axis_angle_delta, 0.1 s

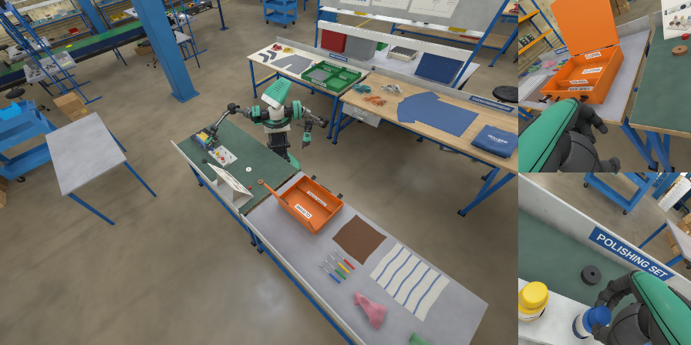R 236 -716 104, 5 3 -100, 47 -88 0, 18, tips 15 30 124, 25 62 125, 7 63 124, -10 43 56, -22 42 51. L 449 205 182, 6 -19 -98, -98 19 -10, 23, tips 15 -21 124, 15 -73 125, 6 -43 74, -10 -40 66, -21 -39 60. Base. Camera 1903 -119 1656, -63 -6 -78, 5 99 -12

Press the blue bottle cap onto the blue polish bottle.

right position: 0.0 0.0 -1.3; rotation: 0.70 0.71 0.07 0.8; gripper: 0.3; thumb: 0.5 3.7 -1.7; index: -0.4 -1.7 -0.7; middle: -0.1 -1.5 -0.7; ring: 0.0 -0.1 0.1; little: 0.1 0.0 0.0
left position: 0.1 -0.2 0.0; rotation: 0.89 0.45 0.01 0.2; gripper: 2.2; thumb: 0.0 0.0 0.0; index: 0.0 0.0 0.0; middle: 0.0 0.0 0.0; ring: 0.0 0.0 -0.1; little: 0.0 0.0 -0.1
base: 0.0 0.0 0.0
